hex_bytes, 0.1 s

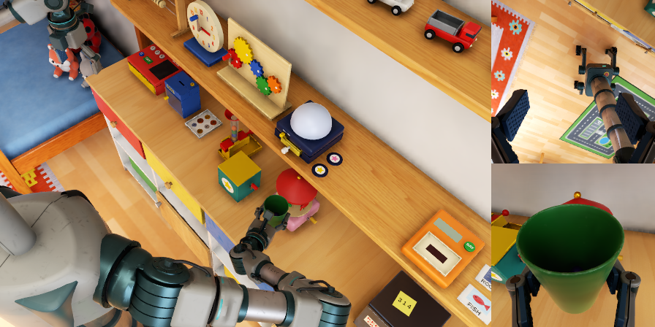R 117 1165 624, 45 32 83, 87 5 -49, 65. L -422 803 862, 0 100 0, 92 0 -39, 96. Base. Camera 1365, 2 82 57, 100 -2 0

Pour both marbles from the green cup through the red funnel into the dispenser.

8536DB7FD82F8037FE6CE800800800800800800000800800800
